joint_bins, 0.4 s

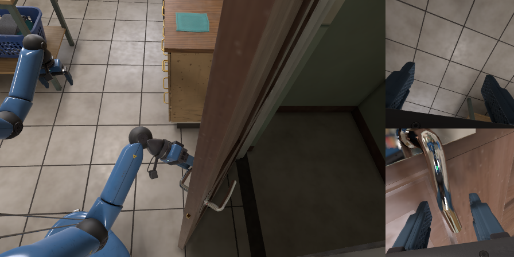R joints -18 18 95 -60 -94 -15, 601 -248 1016, 40 -78 -48, -8 49 -87, 54. L joints 33 27 88 0 -112 21, 506 497 936, 4 2 -100, -82 58 -2, 94. Torso joints 705. Camera 298 -421 1828, 43 30 -85, 66 -74 7

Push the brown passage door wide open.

113 127 146 130 108 122 147 128 128 128 128 128 128 255 128
